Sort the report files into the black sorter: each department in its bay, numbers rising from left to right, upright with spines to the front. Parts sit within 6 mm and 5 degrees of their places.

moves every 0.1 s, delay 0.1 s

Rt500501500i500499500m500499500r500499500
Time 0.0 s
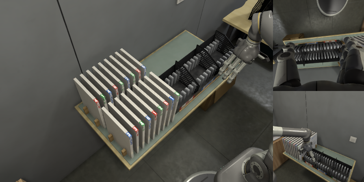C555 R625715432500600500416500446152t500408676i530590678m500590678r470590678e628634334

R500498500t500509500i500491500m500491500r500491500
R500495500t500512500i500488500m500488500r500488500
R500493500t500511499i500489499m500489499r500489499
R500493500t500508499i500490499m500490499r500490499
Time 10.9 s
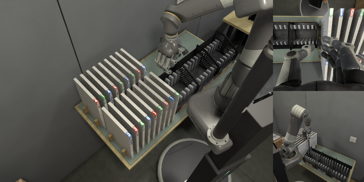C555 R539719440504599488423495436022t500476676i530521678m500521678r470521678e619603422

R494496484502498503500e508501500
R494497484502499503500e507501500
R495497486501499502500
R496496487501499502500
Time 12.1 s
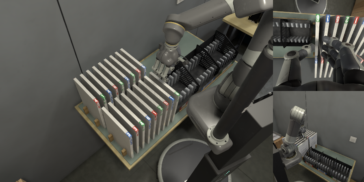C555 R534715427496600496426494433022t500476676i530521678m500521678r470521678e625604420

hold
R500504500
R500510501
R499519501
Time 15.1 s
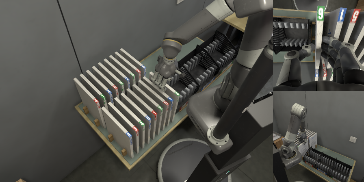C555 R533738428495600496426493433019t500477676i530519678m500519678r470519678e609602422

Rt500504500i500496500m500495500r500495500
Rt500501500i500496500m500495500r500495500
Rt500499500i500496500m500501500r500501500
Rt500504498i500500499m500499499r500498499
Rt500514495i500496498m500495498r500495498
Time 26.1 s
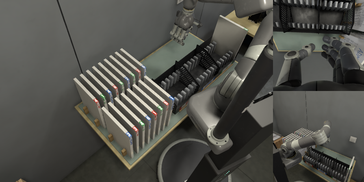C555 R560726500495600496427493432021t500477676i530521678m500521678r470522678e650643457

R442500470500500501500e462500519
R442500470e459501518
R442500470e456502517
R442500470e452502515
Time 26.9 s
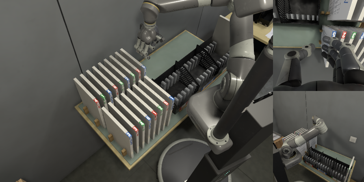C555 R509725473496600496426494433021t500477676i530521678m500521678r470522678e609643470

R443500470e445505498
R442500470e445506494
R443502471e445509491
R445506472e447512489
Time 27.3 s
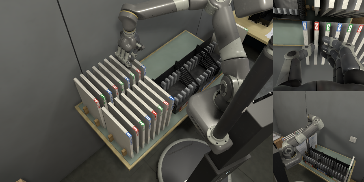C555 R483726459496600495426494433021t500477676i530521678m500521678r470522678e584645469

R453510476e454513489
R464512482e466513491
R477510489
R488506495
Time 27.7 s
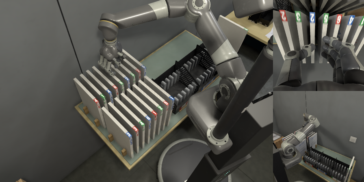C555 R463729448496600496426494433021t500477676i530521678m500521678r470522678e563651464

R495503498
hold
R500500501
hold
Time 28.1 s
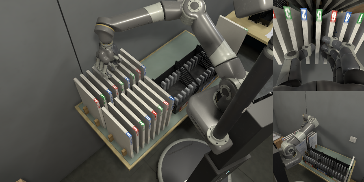C555 R459731446496600496426494432021t500477676i530521678m500521678r470522678e560652463

hold
R500500500
R500501500
R500506500500501500500
R500511501
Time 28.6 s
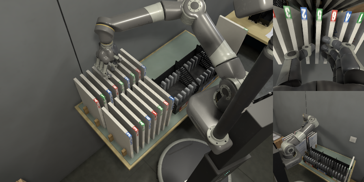C555 R459731446495600496427494432021t500477676i530521678m500521678r470522678e560652463

R500512501
R500511500
R500508500
R500505500
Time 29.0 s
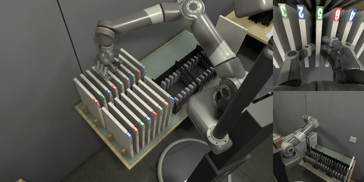C555 R459736447495600496426494433021t500477676i530521678m500521678r470522678e559654464

R500503500t500499500
hold
Rt500498501i500501501
hold
R501502500t500502501i500497501m500496500r500496500
R502504501t500504500i500495500m500495500r500495500
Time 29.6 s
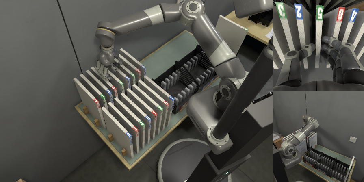C555 R459737447495600496426493433021t500477676i530521678m500521678r470521678e559655464

R502505502t500505500i500495500m500495500r500495500
R502504502t500505500i500494500m500495500r500495500
R501504501t500499500i500495500m500499500r500498500
Rt500504499i500497499m500497499r500497499
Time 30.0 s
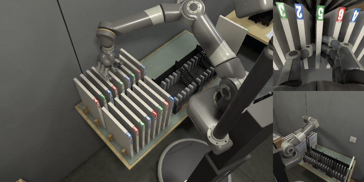C555 R459738447495600496426493433013t500481676i530517679m500517678r470517679e560655464

Rt500512495i500494497m500494497r500493497
Rt500520491i500491495m500490496r500490496
Rt500521490i500489495m500489495r500489495
Rm500489496r500489496
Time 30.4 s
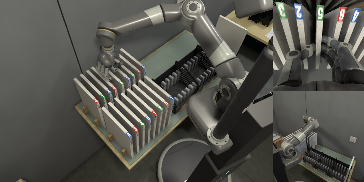C555 R459738447495600496426494433010t500482675i530516678m500516678r470516678e559655464

R500501500
R500497500t500520491
R500490500e501498500
R499478499e502493498
R499470499
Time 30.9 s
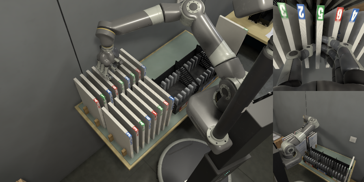C555 R459736447495600496426494433010t500482675i530516678m500516678r470516678e560655464

R500472499500500501500
R500479499
R500489500
hold
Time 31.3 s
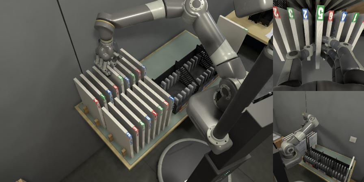C555 R459725447494600496426493433010t500482675i530516678m500516678r470516678e561650462

hold
hold
hold
R501486500499500500500
R501471500
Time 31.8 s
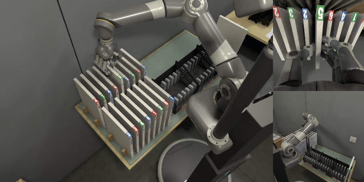C555 R459725447494600496426493433010t500482675i530516678m500516678r470516678e561649462

R501458500e503484491
R501451499e502483489
R500444500500500500500
R500438500
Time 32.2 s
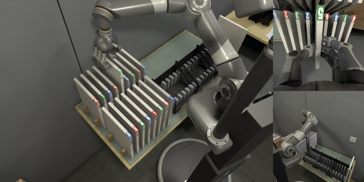C555 R459709447494600495426492433010t500482675i530516678m500516678r470516678e562643458

R501435499e496475476
R501435499e493479475
R501437501e491480473
R503439502e490482472
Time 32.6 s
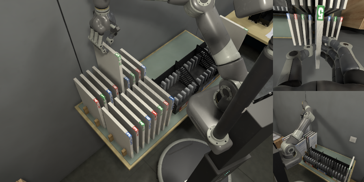C555 R459682447494600495426492433010t500482675i530516678m500516678r470516678e560632449

R509445504
R517454508
R528469514
R538482519
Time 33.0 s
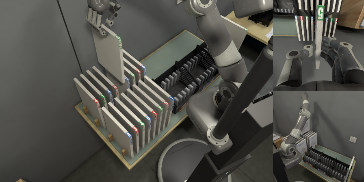C555 R463658448494600494426491433010t500482675i530516678m500516678r470516678e559624438

R547494524e546480504
R551502525e552474494
R551507524e549473484
R549509523e544479483
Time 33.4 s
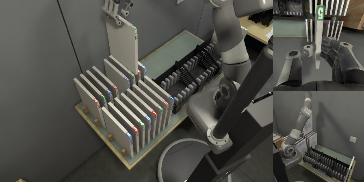C555 R482654458493600495426492433010t500482675i530516678m500516678r470516678e578615439

R548510524
R549510525
R551510525
R552510524e533493488
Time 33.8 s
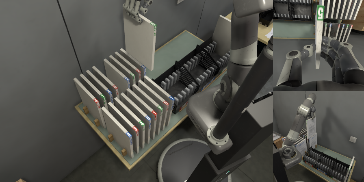C555 R503659469493600495426492433010t500482675i530516678m500516678r470516678e596607432

R551511524e531495489
R553513527
R556513528
R557513527
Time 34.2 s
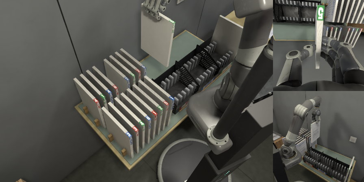C555 R526665480493600495426492433010t500482675i530516678m500516678r470516678e610604426

R557513527e525501495
R557513528
R557513529
R557513528
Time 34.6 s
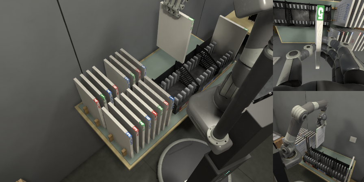C555 R551671492493600495426492433010t500482675i530516678m500516678r470516678e622604423

R557513527r500488495
R556513527
R556513528e523511509
R556514528
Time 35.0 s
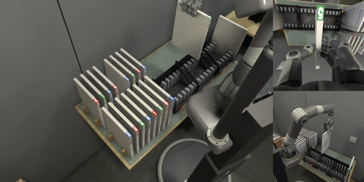C555 R576677505493600495426491433010t500482675i530516678m500516678r470516678e631607424

R557514528
R556513527
R556512527
R556513528e519519515
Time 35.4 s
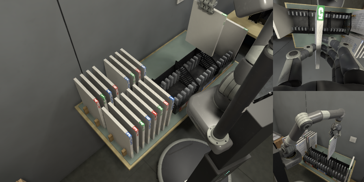C555 R601684517493600494426491433010t500482675i530516678m500516678r470516678e641613429

R557513528
R557514528
R555514527
R551516526
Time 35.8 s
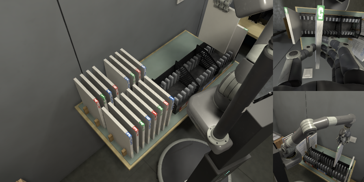C555 R626690530493600494426491433010t500482675i530516678m500516678r470516678e648622437

R548519524e513525520
R539522519
R529525514
R517522509
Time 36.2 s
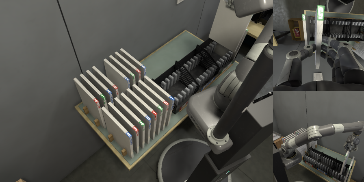C555 R647699540493600494426491433010t500482675i530516678m500516678r470516678e653632445

R508518505
R503511502
R500506500
R499501500
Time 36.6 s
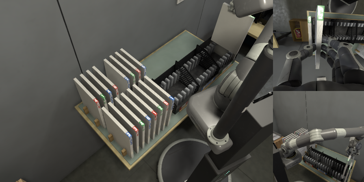C555 R653708543494600494426492433010t500482675i530516678m500516678r470516678e656637448

hold
hold
hold
hold
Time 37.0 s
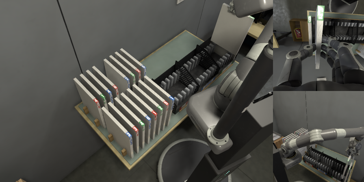C555 R652709543494600495426492433010t500482675i530516678m500516678r470516678e656637448

hold
hold
R499498499
hold
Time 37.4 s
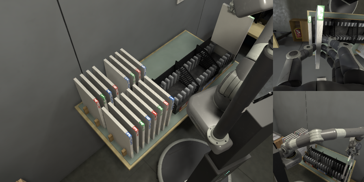C555 R652709543494600495426492433010t500482675i530516678m500516678r470516678e656637448

hold
hold
R500503500
R499507501500500501500
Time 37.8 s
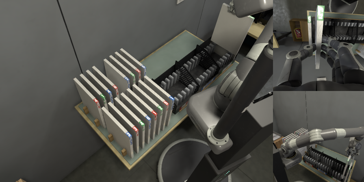C555 R652708543494600495426492433010t500482675i530516678m500516678r470516678e656637448

R497509503
R495509505501500501500
R495509504
R497508502
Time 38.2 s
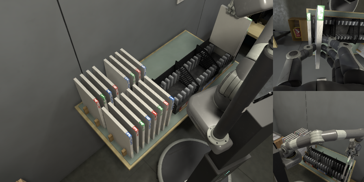C555 R651713545493600495426491433010t500482675i530516678m500516678r470516678e657639449

R500505500
hold
hold
R499498500
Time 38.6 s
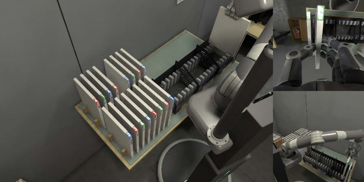C555 R651715545493600495426491433010t500482675i530516678m500516678r470516678e657640449

R499499500501500500500
R500506500502500501500
R501515500503500502500e512507496
R501524500502500502500e514513498
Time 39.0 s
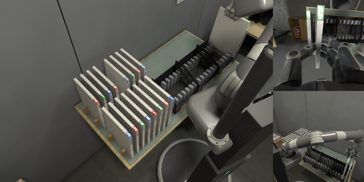C555 R650717545492600497426492433010t500482675i530516678m500516678r470516678e658640449

R500531500
R497532498501500499500
R495530496501500498500
R496522496501500498500
